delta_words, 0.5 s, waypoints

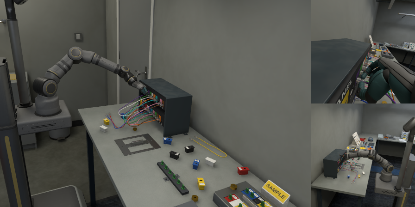R -27 519 1483, 61 79 9, 35 -16 -92, 2, tips 12 28 90, 16 47 92, 6 38 53. Base. Camera 706, 2 36 93, 100 -5 0

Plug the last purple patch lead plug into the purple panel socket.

R left 3 down 2 near 2 tipaway 0 close 2t504517491i503484489m500500500 B500500500
